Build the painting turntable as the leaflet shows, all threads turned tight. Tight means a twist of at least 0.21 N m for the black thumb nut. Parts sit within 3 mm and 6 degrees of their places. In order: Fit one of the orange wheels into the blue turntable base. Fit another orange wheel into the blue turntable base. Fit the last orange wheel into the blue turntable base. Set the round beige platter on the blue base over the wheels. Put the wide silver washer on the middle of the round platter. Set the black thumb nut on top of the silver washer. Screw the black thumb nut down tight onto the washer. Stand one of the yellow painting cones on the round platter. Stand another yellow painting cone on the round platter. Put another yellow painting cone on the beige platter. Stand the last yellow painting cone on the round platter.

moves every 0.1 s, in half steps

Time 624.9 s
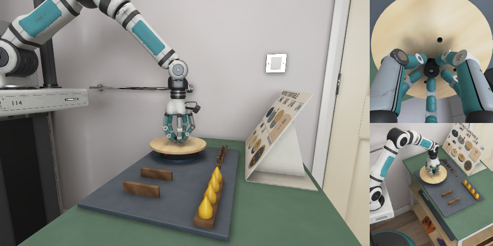C511 R494551439500600500402500519034t500475647i524492646m514520647r485520646l476492646e416422434

R498498499500512500500t500505500m497495500r503497500
R498498499500522500500t500505500i496502500m497495500r503496500l504501500
R498496499500536500500t500505500i496502500m497495500r503496500l504502500
R498498499500552500500t500505500i496502500m499499500r503496500l504502500
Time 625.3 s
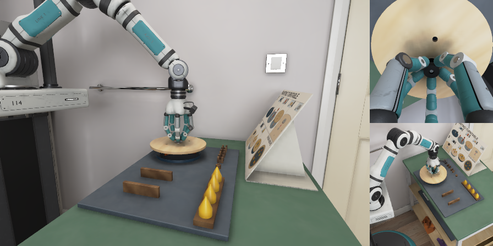C511 R494551438500600500408500539024t500481647i520493647m512516648r488517647l480494647e417422434

R498498499500574500500t500500499i501500500r503496500l505502500
R496498500500594500500t500504497i495502497m494494496r503495497l505501497
R496498500500604500500t500508496i489504494m491488493r506491494l510502494
R498498499500606500500t500512494i484505491m488485490r508487491l515504491
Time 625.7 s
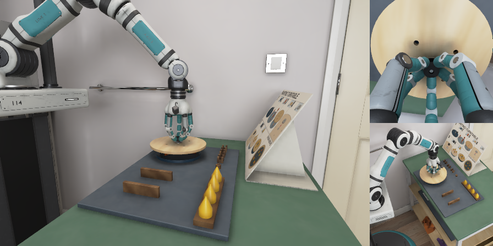C511 R494551439500600500454500589021t500481647i518494646m512515647r489515646l481494646e416422434

R498498499500606500500i486505492m489487491r508488492
R498496499500606500500l514504492
R498496499500604500500
R498496499500604500500r508489492
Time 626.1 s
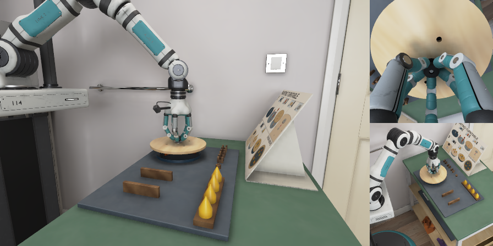C511 R494551438500600500530500595021t500482646i518494646m512514647r489515646l482494646e416422434

R498496499500606500500
R498496499500606500500
R498496499500606500500
R498496499500606500500
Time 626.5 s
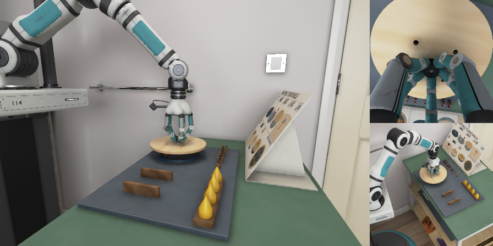C511 R494551438500600500589500546021t500482646i518494646m512514647r489515646l482494646e417422434

R498496499500606500500
R498496499500606500500
R498496499501606498500
R498496499501606498500
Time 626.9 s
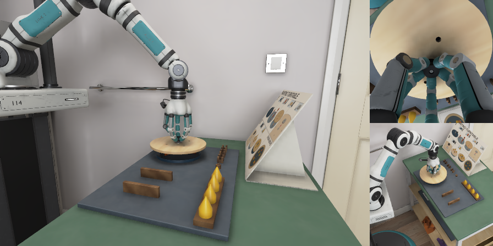C511 R494551438500600500595500469021t500482646i518494646m512514647r489515646l482494646e417422434

R498496499500606500500
R498496499500606500500i486503493m488488491r508489493l514503492
R498496499500606500500
R498496499500606500500
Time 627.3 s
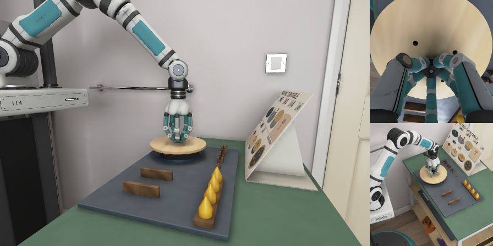C511 R494551438500600500545500411021t500482646i518494646m511514647r489515646l482494646e417422434

R498496499500606500500
R498496499500604500500
R498496499500604500500
R498496499500606500500
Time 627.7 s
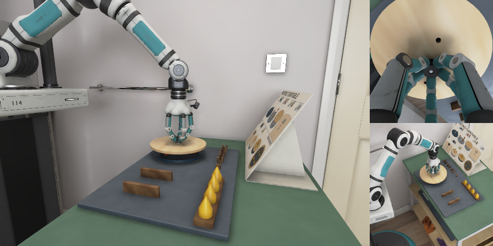C511 R494551438500600500470500405021t500482646i518494646m511515647r489515646l481494646e417422434

R498496499500606500500
R498496499500606500500
R498496499498606499500
R498494499498598499500
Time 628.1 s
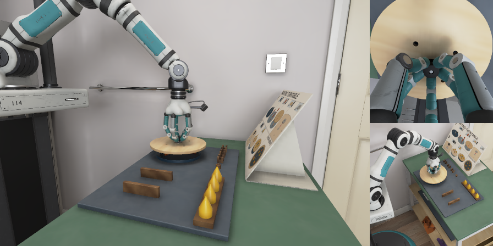C511 R494551438500600500411500454021t500482646i518494646m511515647r489515646l481494646e417422434

R497494501501562498500
R498496499501524498500
R498494499500504500500t500509496i489502495m490490493r508491494l512503494
Rt500508496i491501496m491492494r506493495l510503495
